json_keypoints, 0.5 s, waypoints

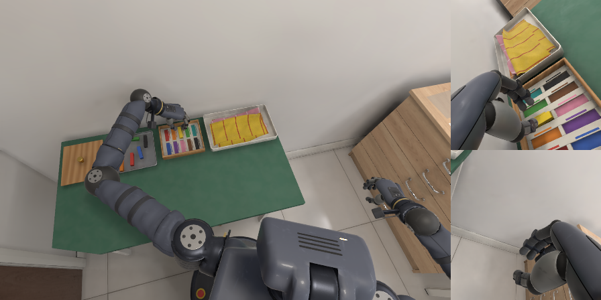R 442 -300 111, 17 4 -99, 95 25 17, 25, tips 15 27 125, 21 67 125, 4 67 125, -12 67 121, -28 69 109. L 506 478 74, 0 -1 -100, -55 84 0, 19, tips 15 -30 125, 24 -64 125, 6 -64 125, -10 -40 66, -21 -39 59. Base. Camera 20 145 924, 46 11 -88, 30 -95 3
{"right": {"points": [422.0, -305.1, 229.7, 420.6, -305.9, 107.6, 463.4, -294.7, 115.3], "thumb": [15.0, 26.9, 124.5], "index": [20.9, 66.9, 125.0], "middle": [3.9, 66.7, 125.4], "ring": [-12.3, 67.2, 121.3], "little": [-27.7, 69.1, 109.3]}, "left": {"points": [506.0, 478.7, 193.9, 495.1, 494.3, 73.8, 516.5, 461.5, 74.0], "thumb": [15.1, -29.7, 124.8], "index": [23.8, -64.2, 125.0], "middle": [6.5, -63.5, 125.2], "ring": [-10.3, -40.0, 65.7], "little": [-21.3, -39.1, 59.3]}, "base": [0.0, 0.0, 0.000]}

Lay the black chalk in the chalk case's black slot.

{"right": {"thumb": [15.4, 26.3, 124.0], "middle": [3.9, 66.7, 125.3], "little": [-27.6, 69.3, 109.3]}, "left": {"points": [481.9, 518.2, 192.5, 481.0, 536.7, 72.2, 484.4, 497.1, 72.7], "thumb": [15.1, -28.7, 123.8], "index": [23.8, -65.2, 125.0], "middle": [6.5, -65.4, 125.2], "ring": [-10.4, -40.2, 65.8], "little": [-21.3, -39.3, 59.1]}, "base": [-0.1, 0.0, 0.000]}
